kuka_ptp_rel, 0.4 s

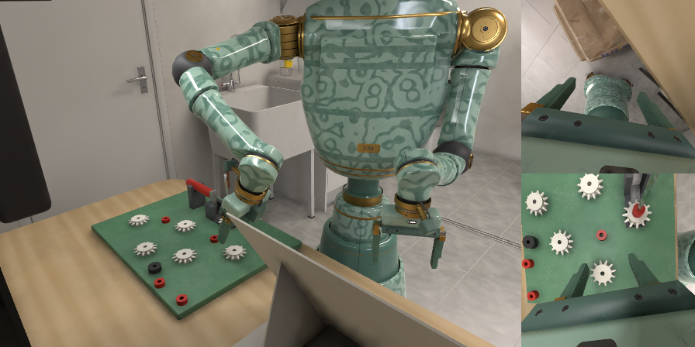R joints 86 38 -118 92 109 -100 26, 418 -301 70, -19 -39 -90, -90 43 0, 70. L joints 19 -4 -26 94 56 -139 80, 403 81 30, 0 0 -100, 0 -100 0, 110. Torso joints 390. Camera 1134 -51 538, -89 -22 -40, -23 97 -4

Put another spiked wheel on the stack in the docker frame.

R: PTP_REL {A1 -1.38, A2 -3.16, A3 1.14, A4 -6.09, A5 0.46, A6 0.17, A7 -3.49}
